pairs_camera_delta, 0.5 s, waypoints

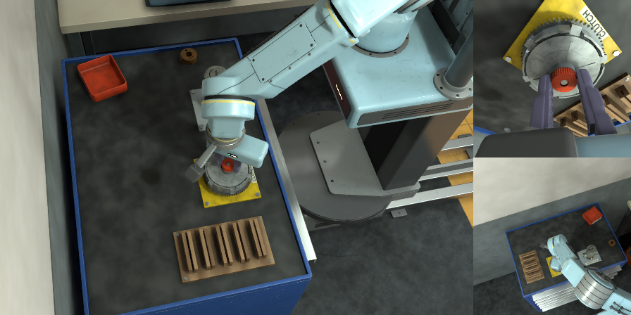R -27 6 1017, -7 51 86, 93 35 -13, 24. Camera 935, 7 -52 -85

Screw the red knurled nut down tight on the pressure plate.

position x=+1 y=-1 z=+0 rotation rx=-0.6 ry=+4.4 rz=+7.2 grip=-24
